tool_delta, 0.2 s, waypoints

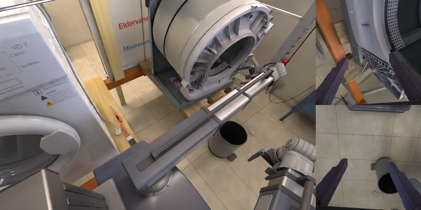R 455 691 159, 0 100 0, -52 0 85, 80. L 529 628 699, -16 74 66, -35 -67 66, 79. Camera 1515, 0 80 60, 100 0 0

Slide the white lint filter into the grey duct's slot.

done
